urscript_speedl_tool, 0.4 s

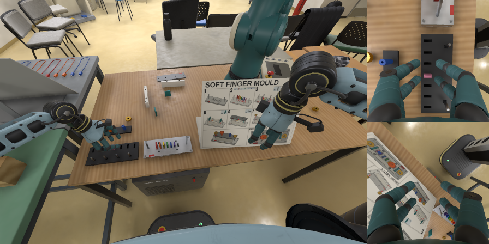R 245 380 236, 0 100 0, -59 0 -81, 48, tips 19 -32 131, 19 32 131, -19 32 131, -19 -32 131. L -296 529 295, 35 94 5, 13 0 -99, 28, tips 19 22 131, 19 -22 131, -19 -22 131, -19 21 131. Base. Camera 590, 0 79 61, 100 0 0

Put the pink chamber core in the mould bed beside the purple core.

speedl(in_tool([0.000, 0.000, 0.000, 0.00, 0.00, 0.00]), a=5) # right
rq_move(145) # right
set_thumb([0.000, 0.000, 0.000]) # right
set_index([0.000, 0.000, 0.000]) # right
set_middle([0.000, 0.000, 0.000]) # right
set_ring([0.000, 0.000, 0.000]) # right
speedl(in_tool([0.001, 0.000, 0.001, -0.01, -0.01, 0.00]), a=5) # left
rq_move(191) # left
set_thumb([0.000, 0.000, 0.000]) # left
set_index([0.000, 0.000, 0.000]) # left
set_middle([0.000, 0.000, 0.000]) # left
set_ring([0.000, 0.000, 0.000]) # left
set_base([0.000, 0.000, 0.000])
